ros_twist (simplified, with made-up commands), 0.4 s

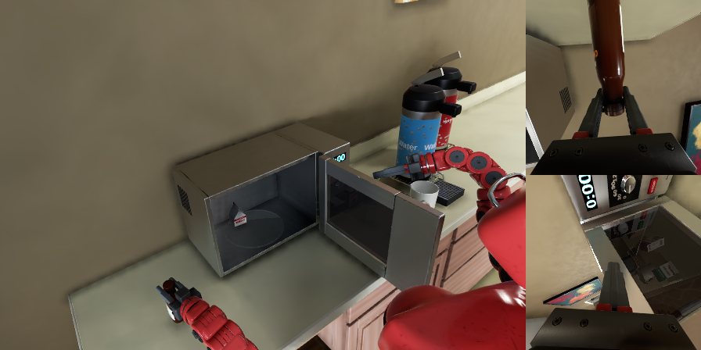R 686 107 312, 23 92 -32, -46 -19 -87, 0. L 426 792 133, 71 70 -13, -70 71 1, 32. Camera -284 429 898, 87 5 -50, 1 -100 -9

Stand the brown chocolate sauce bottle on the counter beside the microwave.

right_twist: {linear: {x: 0.000, y: 0.000, z: 0.000}, angular: {x: 0.00, y: 0.00, z: 0.00}}
right_gripper: {position: 0.000}
left_twist: {linear: {x: -0.040, y: 0.074, z: -0.044}, angular: {x: 0.00, y: 0.00, z: 0.04}}
left_gripper: {position: 0.026}
